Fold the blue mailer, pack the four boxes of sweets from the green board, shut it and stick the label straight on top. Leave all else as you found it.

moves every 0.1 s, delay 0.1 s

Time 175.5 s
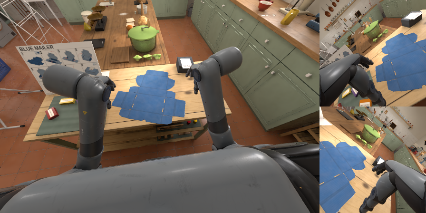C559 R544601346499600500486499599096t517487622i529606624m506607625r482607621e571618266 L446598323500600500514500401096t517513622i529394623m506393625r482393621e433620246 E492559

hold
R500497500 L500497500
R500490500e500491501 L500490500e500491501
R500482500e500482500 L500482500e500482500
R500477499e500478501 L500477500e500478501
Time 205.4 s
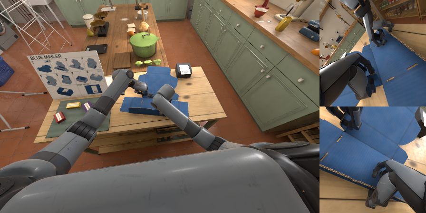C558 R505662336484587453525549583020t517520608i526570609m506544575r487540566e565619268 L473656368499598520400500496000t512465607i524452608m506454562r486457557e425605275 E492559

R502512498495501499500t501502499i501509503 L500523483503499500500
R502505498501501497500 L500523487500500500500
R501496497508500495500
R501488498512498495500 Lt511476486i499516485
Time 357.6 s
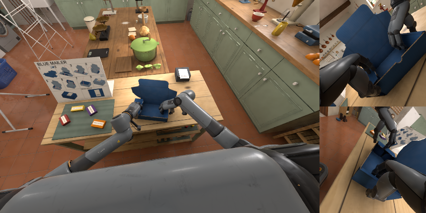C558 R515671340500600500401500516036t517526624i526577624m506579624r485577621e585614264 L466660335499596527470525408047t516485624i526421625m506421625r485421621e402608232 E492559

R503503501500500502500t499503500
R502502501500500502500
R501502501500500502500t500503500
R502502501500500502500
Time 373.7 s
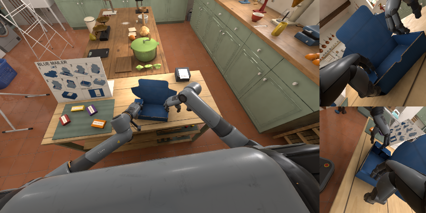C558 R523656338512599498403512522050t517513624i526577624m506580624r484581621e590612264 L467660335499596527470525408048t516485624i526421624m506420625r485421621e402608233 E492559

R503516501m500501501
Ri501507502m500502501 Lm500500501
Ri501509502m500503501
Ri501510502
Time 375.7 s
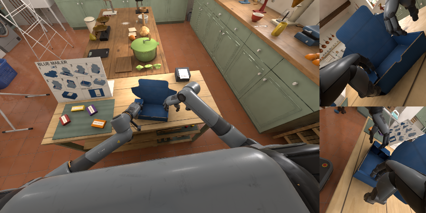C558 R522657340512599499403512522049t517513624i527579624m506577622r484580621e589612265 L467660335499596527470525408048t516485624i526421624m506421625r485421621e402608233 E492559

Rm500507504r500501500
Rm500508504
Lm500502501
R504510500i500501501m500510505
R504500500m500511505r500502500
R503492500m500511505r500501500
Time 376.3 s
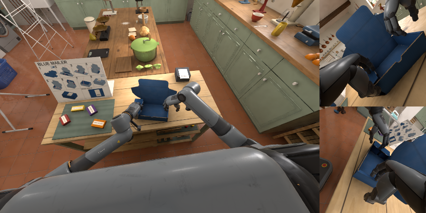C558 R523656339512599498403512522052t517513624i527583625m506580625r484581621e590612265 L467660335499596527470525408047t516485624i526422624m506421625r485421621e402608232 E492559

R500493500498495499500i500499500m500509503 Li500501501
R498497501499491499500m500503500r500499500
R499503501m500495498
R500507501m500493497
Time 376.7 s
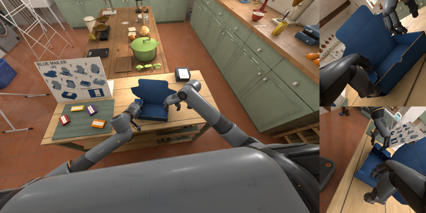C558 R522654338514599498402514514056t517513624i527582625m506588627r484581621e590611267 L467659334499596527470525408047t516485624i526422625m506422624r485421621e402608232 E492559

R500510501i500499500
R500510501
R501512501 Lm500500501
R502514501 Li500500499m500500501
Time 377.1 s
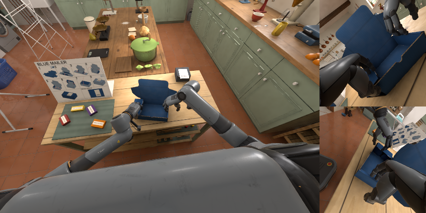C558 R522656339513599499402513514051t517513624i527580625m506580623r484581621e590611267 L467660335499596527470525408047t516485624i526422625m506421625r485421621e402608232 E492559

R503514500
Ri500502500m500503503
Rm500504504 Lm500502501
Rm500505504
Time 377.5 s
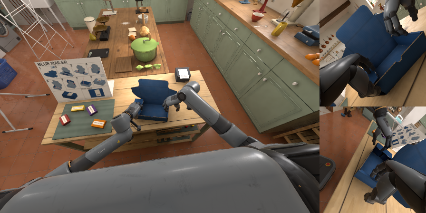C558 R522657339511599500402511514050t517513624i527580625m506578622r484581621e590611267 L467660335499596527470525408048t516485624i526421624m506420624r485421621e402608233 E492559

Rm500506504 Li500502500
Rm500507505
R504510501m500508505
R505502501498502499500m500509505 Lm500503501
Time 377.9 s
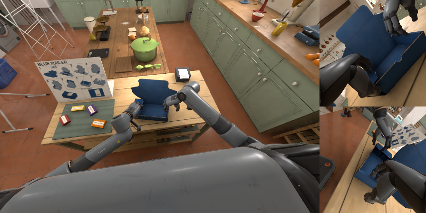C558 R522657339511599500402511514050t517513624i527581625m506578623r484581621e590611267 L467660335499596527470525408048t516485624i526421624m506420624r485421621e402608233 E492559

R502494502499504502500m500510505
R488491505500507507500m500508503e492506494 Lm500503502
R477490508501508510500m500503500
R483494505501505506500i500499500m500496498 Lm500501502
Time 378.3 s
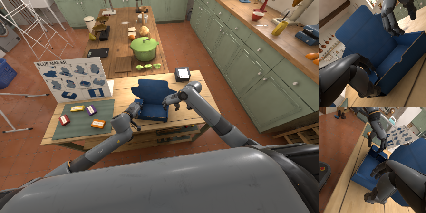C558 R517653340502600499403502523055t517513624i527581625m506587628r484581621e588613263 L466659334499596527470525408046t516485624i526423624m506423624r485421621e401608232 E492559

R494498503m500495497
Rm500496498 L497511499i500500501m500501502
R500501502
R498503501
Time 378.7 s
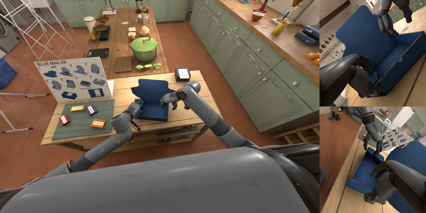C558 R516652340500600500403500524052t517513624i527581625m506582625r484581621e587613263 L466659334499596527470525408046t516485624i526422625m506422625r485421621e401608232 E492559

R492512501500498500500 Lm500500501
R489522502500496500500
R492529503
R498532502 L498511500i500501499
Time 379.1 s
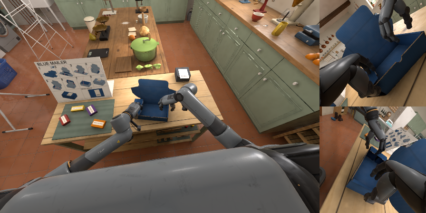C558 R513662341500600500402500521052t517513624i527581625m506582625r484581621e585614264 L467659334499596527470525408047t516485624i526422625m506422624r485421621e402608232 E492559

R500534500 L498508500498499500500
R500531500 L498505500m500500502
R500522501 L499502501499500500500
R500513501 L498499502499500499500
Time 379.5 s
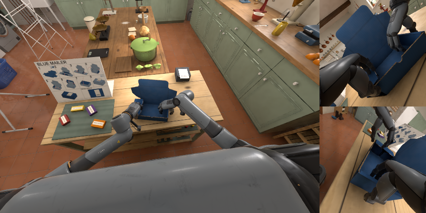C558 R513673340500600500402500521052t517513624i527581625m506581625r484581621e583615263 L467659334499596527470525408046t516485624i526422624m506423625r485421621e402608231 E492559

R500509500 L493495503495500497500i500499500
R501510500i500501500 L488491504492502496500m500498500
R501511500 L488489505493505496500
Ri500502500 L489492506494508497500m500499499
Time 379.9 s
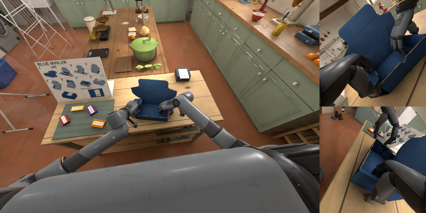C558 R512673341498600501402498520050t517513624i526579624m506579624r484581621e583615264 L463656335504598519467519407047t516485624i526422624m506421626r485421621e395602236 E492559

L490494507496513499500m500500499
Ri500504501m500503501 L491496507498517500500
Rm500504501 L492496506498518500500
L491496506498517500500i500500501
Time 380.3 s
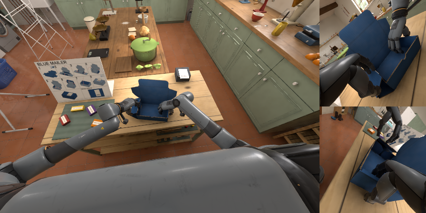C558 R512673341498600501402498520050t517513624i526579624m506579624r484581621e583615264 L459653337508599513444515418047t516485624i526421624m506421625r485421621e386589245 E492559

Ri500505501m500504501 L490496507499518500500
Rm500504501 L491497507499518500500
Ri501506501m500504501 L492497507499518499500i500501500
L492498507499517499500
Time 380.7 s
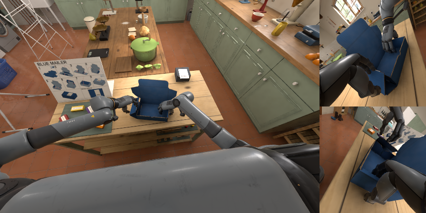C558 R512673341498600501402498520051t517513624i526579625m506580624r484581621e583615264 L456652339511599510427515434047t516485624i526421625m506421625r485421621e381571257 E492559

L493500507500513498500i500501499
Rm500504501 L493502507501510497500
Ri501507500 L494503506501509497500
L495502506501510496500e503505504
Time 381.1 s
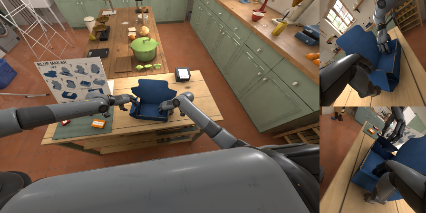C558 R512673341497600500402497520051t517513624i527580625m506581624r484581621e583615264 L453652341516598509417519448047t516485624i526422624m506421625r485421621e381559266 E492559

L497503506501514494500e503524495
Rm500504502 L496503507502516492500e506531496
Ri501507501 L495504508502517492500
L495504509502517493500
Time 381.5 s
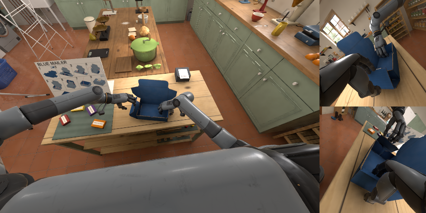C558 R512674341498600501402498520051t517513624i527580625m506581624r484581621e583615264 L452653343530595507409530471047t516485624i526422624m506421625r485421621e384570266 E492559

L495504509502516493500
L495505508502515492500
L496507507502514490500
Ri501508501 L497508506502512488500
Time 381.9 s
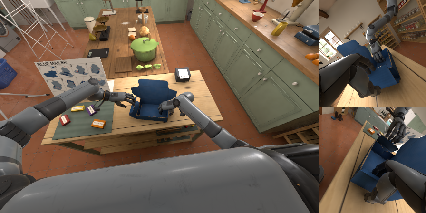C558 R512674341498600501402497520051t517513624i527580625m506581625r484581621e583615264 L450654346544590503410544493047t516485624i526422624m506421625r485421621e391580270 E492559

L499509505501509486500
Ri501508500 L500509504500506488500i500500501
hold
Ri501509500 L499502502500500499500
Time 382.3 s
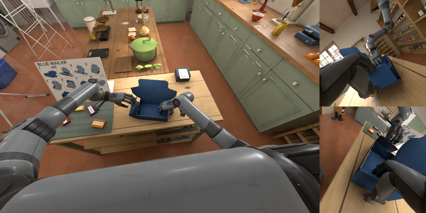C558 R512674341497600501402497520052t517513624i527580625m506581625r484581621e583615264 L451656346556583500417556500047t516485624i526421625m506421625r485421621e399587275 E492559

hold
hold
Ri501508500
Li500501499
L499503502
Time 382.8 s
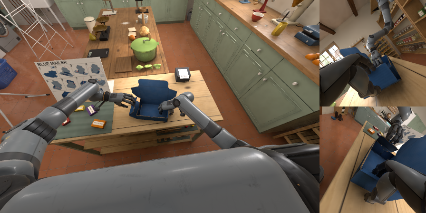C558 R512674341498600501402497520052t517513624i527581625m506581625r484581621e583615264 L451656346556583500417556500047t516485624i526422625m506421625r485421621e399586275 E492559

hold
L499502502
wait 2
L495507502499500496500
L492512503500500492500
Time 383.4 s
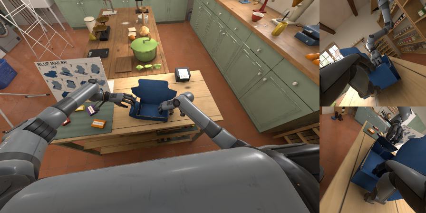C558 R512674341498600501402497520052t517513624i527582625m506581625r484581621e583615264 L450657347557582500418557500047t516485624i526422624m506421625r485421621e401587276 E492559

L494515503500500490500
Ri501506500 L499514502500500490500
L508509500500500492500
L514504500499500495500
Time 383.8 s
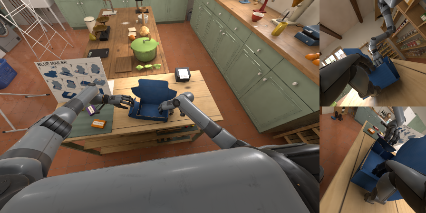C558 R512674341498600501402497520052t517513624i527582625m506581624r484581621e583615264 L450661346569573500427569500047t516485624i526421624m506421625r485421621e412591282 E492559

L517500500
L520498500500500499500
L525500499500500500500
Ri501506500 L526501499499500502500t501497500
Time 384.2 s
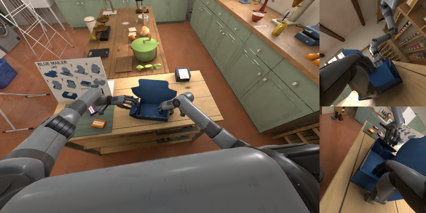C558 R513674341498600501402498520052t517513624i527581625m506580624r484581621e583615264 L457660346570571500429570500049t516487623i526421624m506421625r485421621e410593279 E492559

Rm500506502 L520499500499500509500t501498500
Ri500505500 L517498500500500515500
L514499499500500518500t501498500
Ri500503500 L512501500500500519500
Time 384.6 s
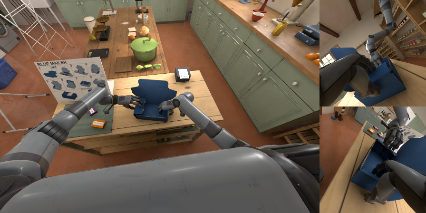C558 R512674341498600501402498520053t517513624i527583624m506581624r484581621e583615264 L466660345554584500416554500048t517486623i526422624m506421625r485421621e402590275 E492559

L510503501500500519500
L508505502500500519500t501498500
Ri500502501 L505508502499500519500
L504509502499500519500t500498500
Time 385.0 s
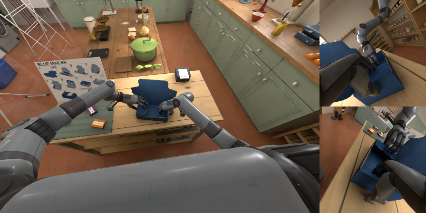C558 R512674341498600501402498520053t517513624i527583624m506581624r484581621e583615264 L468662344531595500405531500047t517485623i526422624m506421625r485421621e399583277 E492559

Ri500501501m500506502 L503511502500500520500m500501499
Ri500501500 L503511502500500518500t499500500e504483516
L501507502500500511500m500501500
Rm500507502 L500503502
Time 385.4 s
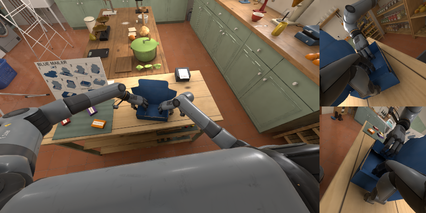C558 R512673341497600501402497520052t517513624i527583625m506580624r484581621e583615264 L469665344504600500400504499046t517484624i526422624m506422624r485421621e400577283 E492559

hold
Ri500499500
hold
hold
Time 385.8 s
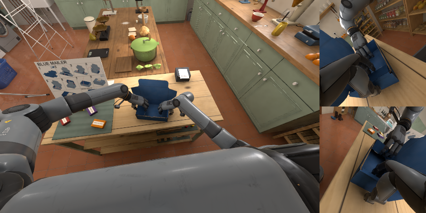C558 R512673341498600501402497520052t517513624i527582625m506580624r484581621e583615264 L469666344504600500400504499046t517485624i526422624m506422624r485421621e400577283 E492559

hold
Rm500508501 L501502501
Ri500499500 Lt501500500m500499500
Rm500509502
Ri500498501
hold
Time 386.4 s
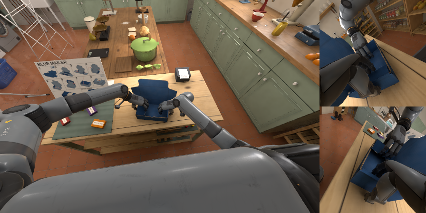C558 R512673341497600501402497520053t517513624i527582625m506581624r484581621e583615264 L469666344504600500400504499047t517486624i526422624m506421624r485421621e400577283 E492559

L498504503500502502500i500504500r500505500
Ri500498500 L497508504500506503500
Ri500497500 L496509504499506503500i500504500r500505500
L495509504499503502500t500493499m500502500r500501500
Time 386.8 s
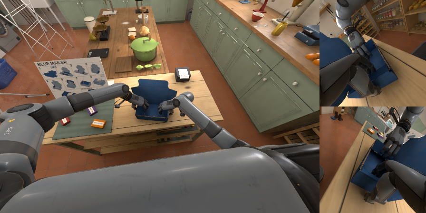C558 R512673341497600501402497520053t517513624i527582625m506582625r484581621e583615264 L468668345500600500400500506045t517485624i526425624m506421624r485426621e402578285 E492559

L494509503500501501500r500501500
L495508502t500493500i500503500m500502500
Rm500507502 L495507502t500496500i500504500m500503500
L496506502t500497500r500501500
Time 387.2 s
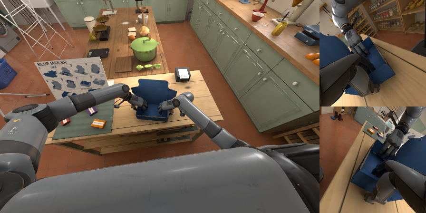C558 R512673341497600501402497521053t517513624i527582625m506582625r484581621e583615264 L466671345500600500400500507035t517477623i526427625m506424624r485426621e403579285 E492559

Ri500496500 L496505502t500497500i500504500m500503500
L496504502500500499500t500497500i500504500m500503500r500501500
L496503502500500498500t500497500i500504500
L496502502499500498500t500496499i500505499m500503500r500501500
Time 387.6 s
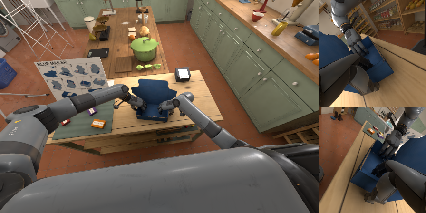C558 R512673341497600501402497520052t517513624i527582625m506581625r484581621e583615264 L465672345502600500400502507029t518474623i526429625m506427624r485427621e403580284 E492559

Ri500496499 L496502503499500498500t500495499i499506499m500504500r500501500
Rm500507501 L496502503500500498500t500495499i499507498m500504499r500502500
L495502502500500498500t500495499i499508498m500504499
Rm500506502 L495502502500499498500t500495499i499508498m500504499r500502500
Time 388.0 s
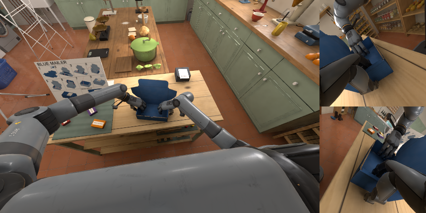C558 R512673341497600501402497520052t517513624i527580624m506582624r484581621e582616264 L464672345505600500400505507022t518468622i526430624m506429625r485428621e403581283 E492559

L495501502500499498500t500495499i499509498m500505499
L495500502500500497500t500495499r500502499
Ri500498501m500503503 Lt501495499i499509498m500505499r500502499
L496501502499500498500t501494499i499511498m500506499
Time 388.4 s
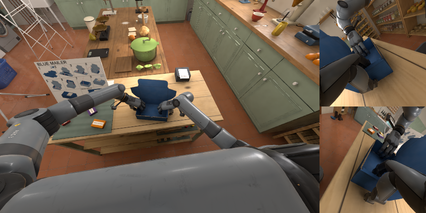C558 R512673341497600501402497520052t517513624i527580624m506583624r484581621e583616264 L464672345508600500401508507016t518464621i525432624m506431624r485430621e403582282 E492559

L496501502499500498500t501494498i499512497m500506498
Rm500502502 L496500502500500498500t501492497i499513497m500507498
Ri500499500 L496500502500500498500t501491497i499513497m500507498
Rm500502502 Lt501490497i499514496m500507498r500502500
